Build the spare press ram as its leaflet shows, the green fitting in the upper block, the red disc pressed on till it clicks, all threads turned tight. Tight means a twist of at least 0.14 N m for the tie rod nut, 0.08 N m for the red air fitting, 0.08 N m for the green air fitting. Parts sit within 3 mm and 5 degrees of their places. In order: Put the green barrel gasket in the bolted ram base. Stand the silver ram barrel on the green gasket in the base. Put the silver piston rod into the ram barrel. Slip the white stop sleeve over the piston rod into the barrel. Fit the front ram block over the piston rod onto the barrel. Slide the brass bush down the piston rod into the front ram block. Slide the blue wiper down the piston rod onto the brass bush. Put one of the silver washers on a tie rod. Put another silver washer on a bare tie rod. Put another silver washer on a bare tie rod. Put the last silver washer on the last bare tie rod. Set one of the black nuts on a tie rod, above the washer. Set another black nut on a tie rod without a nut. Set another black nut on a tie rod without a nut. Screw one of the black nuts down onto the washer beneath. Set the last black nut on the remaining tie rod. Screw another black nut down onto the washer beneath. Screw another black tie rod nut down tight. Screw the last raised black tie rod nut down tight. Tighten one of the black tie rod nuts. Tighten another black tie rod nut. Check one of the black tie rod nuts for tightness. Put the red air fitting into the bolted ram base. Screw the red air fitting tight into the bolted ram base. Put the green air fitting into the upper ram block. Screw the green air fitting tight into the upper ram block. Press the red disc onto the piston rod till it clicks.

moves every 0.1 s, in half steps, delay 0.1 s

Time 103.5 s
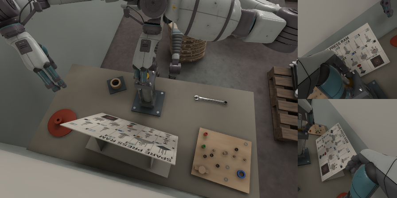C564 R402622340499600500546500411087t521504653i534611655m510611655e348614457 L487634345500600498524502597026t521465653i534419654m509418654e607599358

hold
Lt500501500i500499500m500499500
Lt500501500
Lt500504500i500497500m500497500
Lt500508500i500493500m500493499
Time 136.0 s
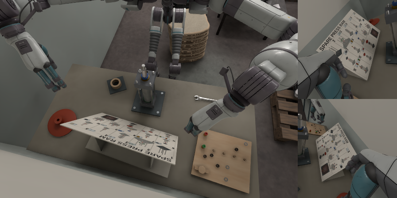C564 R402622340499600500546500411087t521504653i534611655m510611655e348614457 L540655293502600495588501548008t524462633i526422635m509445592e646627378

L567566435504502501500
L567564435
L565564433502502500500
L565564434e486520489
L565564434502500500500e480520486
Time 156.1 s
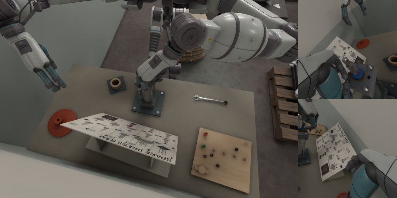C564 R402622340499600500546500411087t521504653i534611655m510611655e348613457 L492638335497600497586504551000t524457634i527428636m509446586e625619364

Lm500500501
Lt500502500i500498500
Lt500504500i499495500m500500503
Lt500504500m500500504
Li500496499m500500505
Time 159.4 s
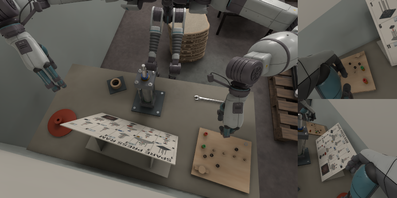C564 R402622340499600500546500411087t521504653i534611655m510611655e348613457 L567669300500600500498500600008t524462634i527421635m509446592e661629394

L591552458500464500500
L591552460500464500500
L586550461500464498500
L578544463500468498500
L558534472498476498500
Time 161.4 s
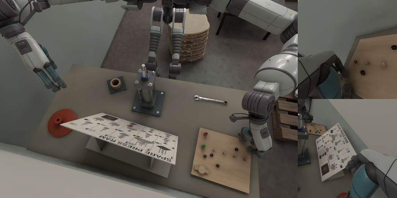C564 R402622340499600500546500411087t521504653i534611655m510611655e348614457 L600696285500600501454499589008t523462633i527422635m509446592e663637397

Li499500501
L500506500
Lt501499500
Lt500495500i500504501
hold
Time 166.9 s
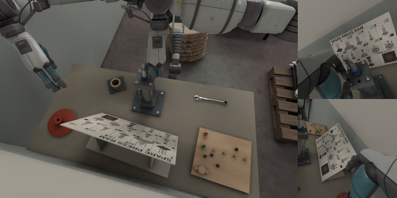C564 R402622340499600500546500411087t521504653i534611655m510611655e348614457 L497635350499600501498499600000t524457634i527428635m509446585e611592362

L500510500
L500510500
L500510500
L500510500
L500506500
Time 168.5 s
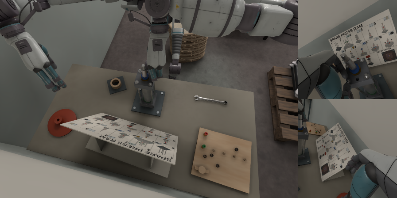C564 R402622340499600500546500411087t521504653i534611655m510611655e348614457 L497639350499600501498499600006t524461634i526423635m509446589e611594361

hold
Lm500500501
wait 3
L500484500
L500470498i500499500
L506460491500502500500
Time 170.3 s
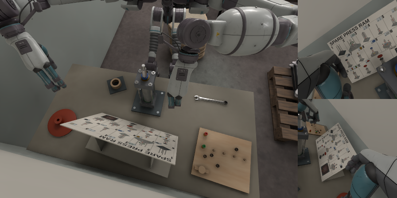C564 R402622340500600500546500411087t521504653i534611655m510611655e348614457 L517645321500600501524499597008t524462634i526421635m509446592e634607370

L552558426498520502500
L552560426498520502500
L552560426498520500500
L552560426500518500500
L550560426500518502500e518526513
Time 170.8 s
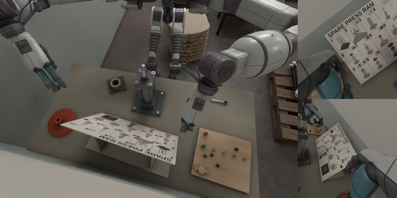C564 R402622340499600500546500411087t521504653i534611655m510611655e348614457 L530660302501600501541499591008t524462634i526421635m509446592e643617376

L550560426498520502500
L552560426498520502500
L552560426500518500500
L550560426500518500500
L544560435498518502500
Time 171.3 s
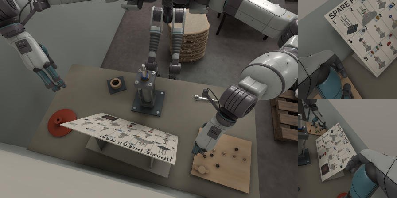C564 R402622340499600500546500411087t521504653i534611655m510611655e348614457 L543676282500600502556498583008t524462634i526421635m509446592e645625377

L538558446498514502500e491524492
L528546460498510500500
L517532475498506500500
L508518489
hold
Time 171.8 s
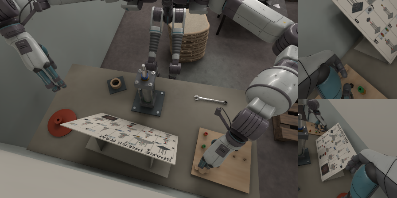C564 R402622340499600500546500411087t521504653i534611655m510611655e348614457 L550688271500600501564499577008t524462634i526421635m509446592e643631375

hold
hold
L500514500
L500530498500498500500
L500536498
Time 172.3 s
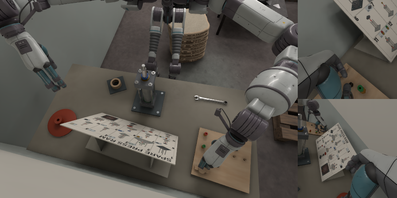C564 R402622340500600500546500411087t521504653i534611655m510611655e348614457 L551690271500600501564500577008t524462634i526421635m509446592e643631376

L500530498
L500518500
hold
hold
Lt500498499i500502500
Lt500495499i500505500
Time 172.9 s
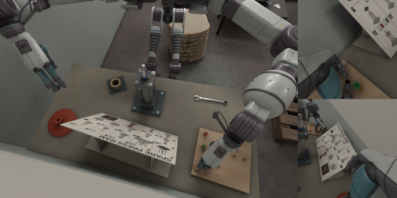C564 R402622340499600500546500411087t521504653i534611655m510611655e348614457 L551695271500600501563500577008t524462634i526421635m509446592e643634376

hold
Li501505500
Lt500498500i501505500
Lt500498500i501505500
Lt500497500i500505500
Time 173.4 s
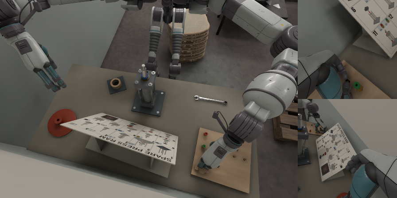C564 R402622340499600500546500411087t521504653i534611655m510611655e348614457 L551695271500600501563500577000t524457633i527428635m509446592e643634376

Lt500500499i500501499
L500502500t500498498i500502498m500500498
Lm500501496
Lt501496499i501504499
Lm500500496
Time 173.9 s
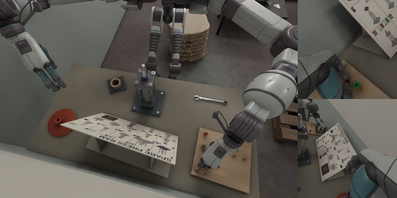C564 R402622340499600500546500411087t521504653i534611655m510611655e348614457 L551695271500600501563500577000t524457633i527429635m509446590e643634376

Lm500500496
Lm500500496
Lm500500496
L500500500
L500488502m500499498
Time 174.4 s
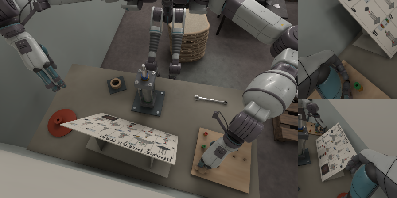C564 R402622340499600500546500411087t521504653i534611655m510611655e348614457 L551695271500600501563500577000t524457633i528430636m509446584e643634376

L498476502e502484500
L495464507500502500500m500499498
L491460517500504500500
L482448533500508500500
L471438548500512500500
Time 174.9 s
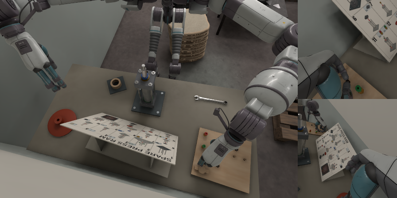C564 R402622340500600500546500411087t521504653i534611655m510611655e348614457 L550688273500600501564500576000t524457634i528430636m509445581e644631376

L462432562500516500500
L457430569502520500500e512472510
L456428573502520500500e507470505
L456428573502520500500e505472505
L456430573502520500500e505476505
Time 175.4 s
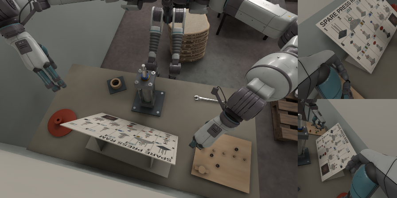C564 R402622340500600500546500411087t521504653i534611655m510611655e348614457 L540671288500600500575500567000t524457634i528430636m509445581e647625379

L454428573502520500500e502474502
L454430575504520501500e496476497
L454428573504520501500e493476495
L456428573504520501500e493476495
L454428573502520500500e487470492
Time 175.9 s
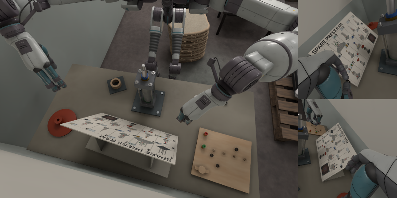C564 R402622340500600500546500411087t521504653i534611655m510611655e348614457 L529653308500600500585500553000t524457634i528430636m509445581e647619379

L454428575502520500500e487468492
L454428573502520500500
L454430573502520500500
L454428573502520500500
L452428573504520501500
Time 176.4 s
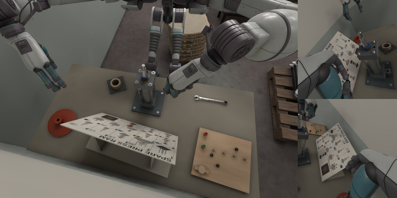C564 R402622340499600500546500411087t521504653i534611655m510611655e348614457 L518634327500600500593500537000t524457634i528430636m509445581e643611377

L447430570504520501500e465462479
L434436561502520500500e450462471
L421440553502522500500e437460464
L409452542502522500500
L406468536502520500500
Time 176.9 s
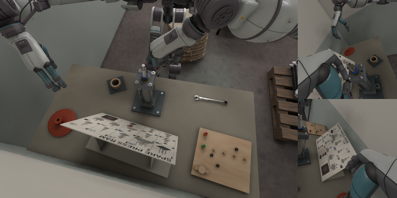C564 R402622341499600500546500411087t521504653i534611655m510611655e348614457 L503617344500600502598500519000t524457634i528430636m509445581e632602370

L419518530502518500500
L435562523502514502500e460520474
L452588516502510502500
L465584512500506502500
L478568508500504502500
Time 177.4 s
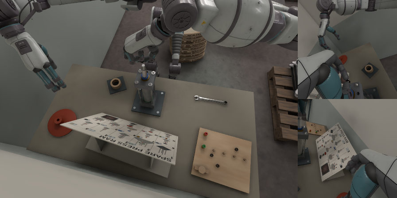C564 R402622340499600500546500411087t521504653i534611655m510611655e348614457 L484623352500600503600500505000t524457634i528430636m509445581e617602362

L487548506
L493526503500502500500
hold
hold
hold
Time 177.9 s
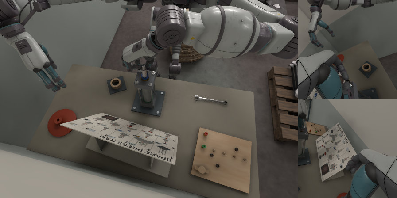C564 R402622340499600500546500411087t521504653i534611655m510611655e348614457 L480634353500600503600500502000t524457634i528430636m509445581e615608360

L502502500
L504506499
L505510497
L502510498
L500510500
L500510500
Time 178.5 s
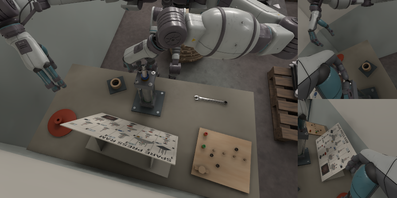C564 R402622340499600500546500411087t521504653i534611655m510611655e348614457 L481636353500600503600500502000t524457634i528430636m509445581e616609360

L500510500
hold
L500500500
hold
hold
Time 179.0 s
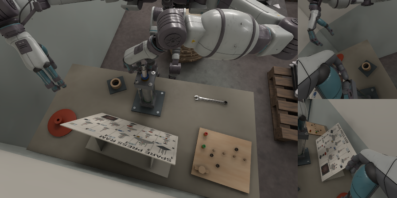C564 R402622340499600500546500411087t521504653i534611655m510611655e348614457 L481637353500600503600500502000t524457633i528430636m509445581e616610360

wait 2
Lt500498499i500502499
Lt500499500i500501500
Lt500501500i500499500
hold
Lt500502500i500498500
Lt500502500i500498500
Lt500504500i499494500m500500503
Lt500504500i499494500m500500507
Lt500502500m500501509
Lm500500507
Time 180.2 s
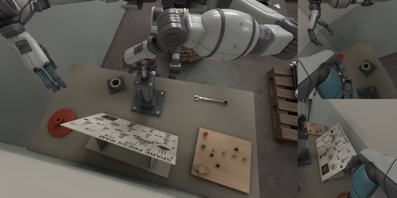C564 R402622340499600500546500411087t521504653i534611655m510611655e348614457 L481637353500600503600500502007t524461634i527424636m509445584e616610360

Lt500499500m499500505
hold
Li500500499m500500502
hold
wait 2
L500484500
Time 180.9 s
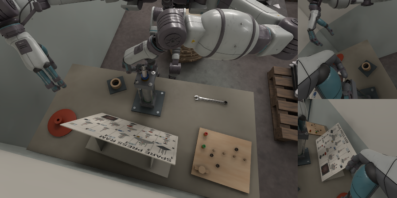C564 R402622340499600500546500411087t521504653i534611655m510611655e348614457 L481637353500600503600500502007t524461634i527422635m509446593e616610360

L502466500t500501499i499499500
L510454500
L520452500500498500500t500501500i500499500
Re502500500 L539440499e527470517
L559436501500496500500
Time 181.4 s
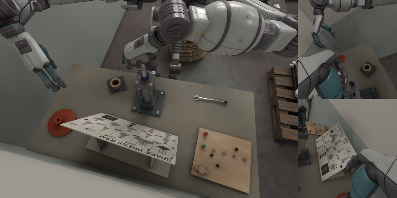C564 R402622340500600500546500411087t521504653i534611655m510611655e348614457 L483628352500600503600500503008t524462633i526421635m509446593e617607361

L580452498500494500500
L594484499500494498500
L598514497500494498500e586518550
L598536495500494500500
L594548487500494500500
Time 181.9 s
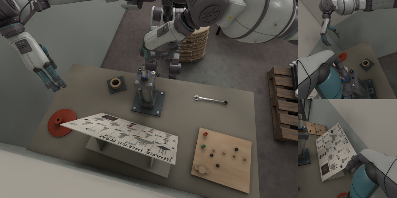C564 R402622340500600500546500411087t521504653i534611655m510611655e348614457 L503620352499600502600500507009t524462633i526421635m509446593e633605370

L588554473500492498500
L574558452500492498500
L558560435500492498500e535528529
L546560423500492498500e523524518
L541558418500492498500e514524511
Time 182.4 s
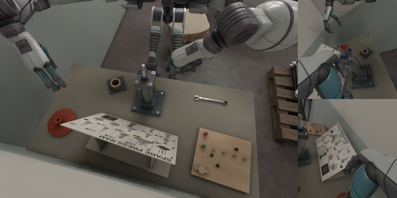C564 R402622341499600500546500411087t521504653i534611655m510611655e348614457 L524634343499600502599501514009t524462633i526421635m509446593e650615382

L539558418498492500500
L541560418498492500500
L541560418498492500500
L539558418498492500500
L539560418498492500500e498518498
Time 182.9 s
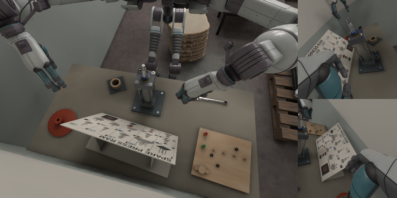C564 R402622340499600500546500411087t521504653i534611655m510611655e348614457 L535649321499600502598501521009t524462633i526421635m509446593e652623383

L539558418498492500500e495514495
L541556418498492500500
L539558420498492498500
L539560420498490498500
L537558417498490500500
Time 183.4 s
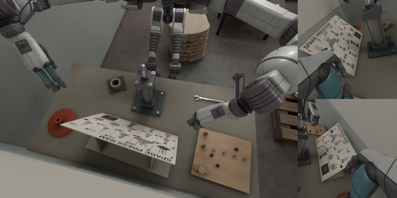C564 R402622340499600500546500411087t521504653i534611655m510611655e348614457 L545665300499600502596500528009t524462633i526421635m509446593e650628381

L539558418496492499500e482516485
L539560420496492499500
L536558427498492500500
L530554434498494500500
L521542449496496499500
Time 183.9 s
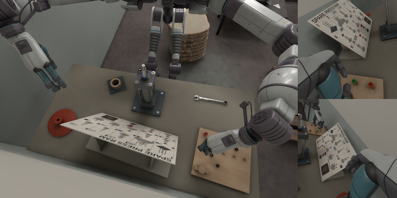C564 R402622340499600500546500411087t521504653i534611655m510611655e348615456 L555681279499600501594500535009t524462633i526421635m509446593e644634377

L514530466498496500500
L507514485
hold
L500500500
hold
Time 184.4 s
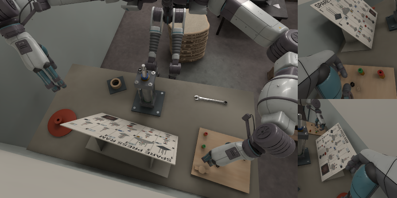C564 R402622340499600500546500411087t521504653i534611655m510611655e348615456 L559687271499600501593501537009t524462633i526421635m509446593e640637374

L500502500
L498510502
L498520502498500498500
L496526501
L498524502e500502500
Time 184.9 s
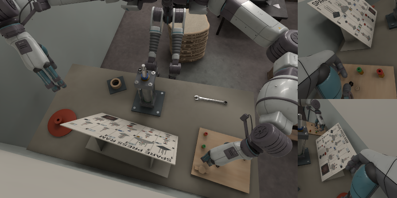C564 R402622340499600500546500411087t521504653i534611655m510611655e348615456 L558690271500600500593500537009t524462633i526421635m509446593e640638374

L498522502
L500518500
L500512500
hold
L500500500
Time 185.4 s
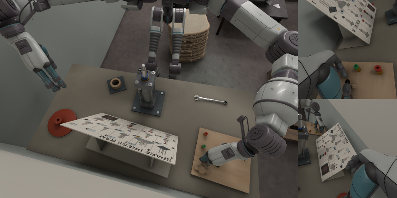C564 R402622340499600500546500411087t521504653i534611655m510611655e348615457 L558695272500600500593500537009t524462633i526421635m509446593e640639374

L500500500t500496500i500503500
Lt500495500i500505500
Lt500495500
Li500505500
Lt500498500i500505500
Lt500497500i501505500
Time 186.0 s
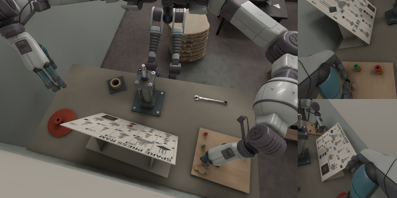C564 R402622340499600500546500411087t521504653i534611655m510611655e348615457 L558695272500600500593500537000t524457633i527427635m509446593e640639374

Lt500497500i501505500
Lt500500499i500501499
Lt501498498i501503498m500500496
hold
Lt501495498i501504498m500500496
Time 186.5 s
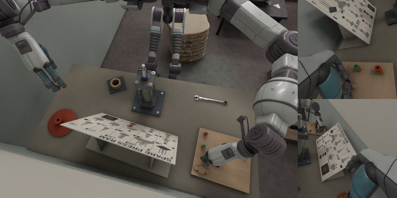C564 R402622340499600500546500411087t521504653i534611655m510611655e348615457 L558695272500600500593500537000t524457633i528430635m509446590e640639374

Lm500500496
Lm500500496
Lt500496498m500500496
Lm500500496
L500494500
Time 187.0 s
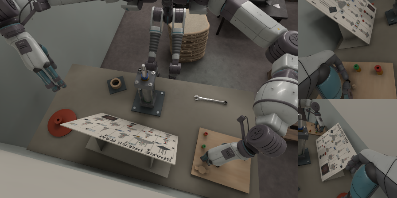C564 R402622340499600500546500411087t521504653i534611655m510611655e348615457 L558695272500600500593500537000t524457633i528430635m509445584e640639374

L500482500m500499497
L495468503
L491462506498502500500
L479456516500506500500
L464446530500512500500e499474496
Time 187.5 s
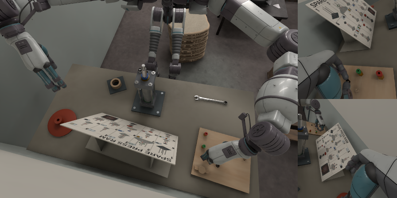C564 R402622340499600500546500411087t521504653i534611655m510611655e348615457 L557688272500600499593500536000t524457633i528430635m509444581e641637374

L448436541500516500500
L440430548500518498500
L435432553502520498500
L433432555502522500500
L431432555502522500500e480474484
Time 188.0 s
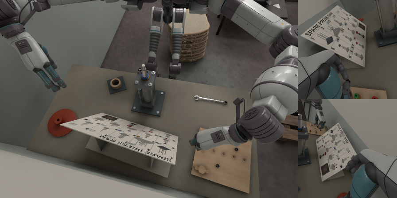C564 R402622340500600500546500411087t521504653i534611655m510611655e348615457 L543671284501600499598499522000t524457633i528430635m509444581e639631373

L432430553502520500500e479470484
L433430553502520500500e477472484
L433432555502520500500e469474478
L431432555502520500500e467474478
L432432553502522500500e463472477
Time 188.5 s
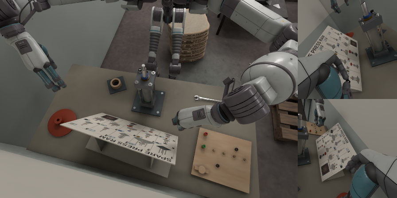C564 R402622340499600500546500411087t521504653i534611655m510611655e348614457 L525653299501600499600499503000t524457633i528430635m509444581e634624369

L433430553502522500500e460470476
L433432553502520500500e456468476
L433432555502520500500e457472478
L433432555502520500500e453472477
L433432553502520500500e447470476
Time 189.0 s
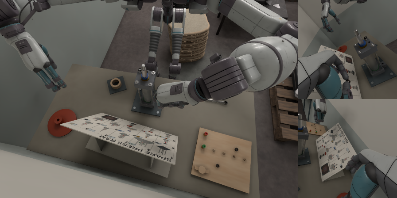C564 R402622340499600500546500411087t521504653i534611655m510611655e348614457 L508636313500600500599500484000t524457633i528430635m509444581e623617363

L433430553502520500500e443462477
L431434555502522500500e441462479
L428440558502522500500t502496499
L428470558502522500500
L429512556502522500500
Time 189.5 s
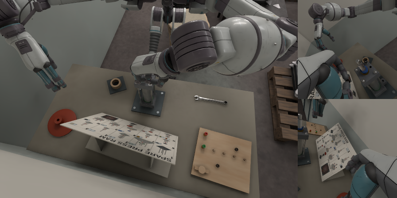C564 R402622341499600500546500411087t521504653i534611655m510611655e348614457 L490619328500600500594500466000t525457634i528430635m509444581e609608357

L438552548502520500500e462520485
L450570538500514500500
L466566528500510502500
L478554518
L490532508502504500500
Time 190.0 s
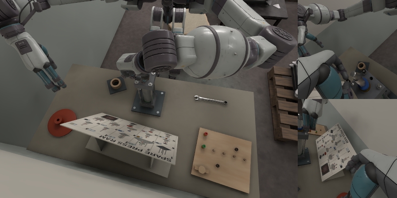C564 R402622340499600500546500411087t521504653i534611655m510611655e348614457 L477632339500600500588500453000t525457634i528430635m509444581e599613353

L495514503
hold
hold
hold
L502502500t499496498
L505504497499500496500
